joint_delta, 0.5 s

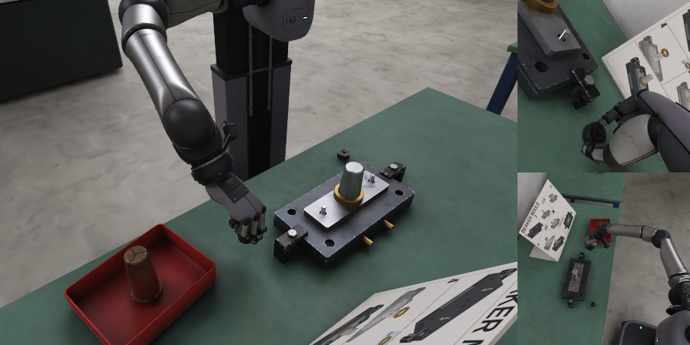R joints 93 69 70 68 -63 -41 -31, 567 -408 52, 0 0 -100, 95 32 0, 12, tips 12 22 104, 12 56 105, 5 37 55, -8 34 49. Torso joints 751. Base. Camera 923 -602 515, -66 40 -64, 52 86 1

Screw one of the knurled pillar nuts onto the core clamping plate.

R499419580502545374349488t501515496i502486496m500500498r500501498 B500500500
